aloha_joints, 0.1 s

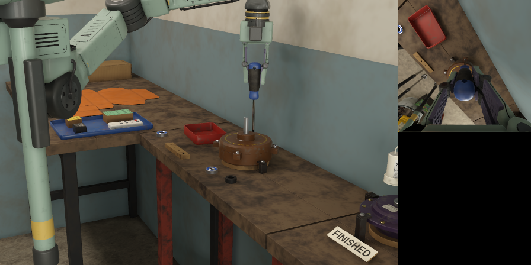R joints -23 117 85 79 63 100 -94, 734 -195 1020, -2 0 -100, 57 -82 -1, 31. Torso joints 603. Base. Camera -400 -1068 1282, 69 66 -28, 69 -72 0
[-0.404, 2.046, 1.479, 1.379, 1.093, 1.748, -1.642, 0.26, 0.603, 0.000, 0.000, 0.000]

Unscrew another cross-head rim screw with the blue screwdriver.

[-0.415, 2.049, 1.479, 1.392, 1.088, 1.730, -2.149, 0.18, 0.603, 0.000, 0.000, 0.000]
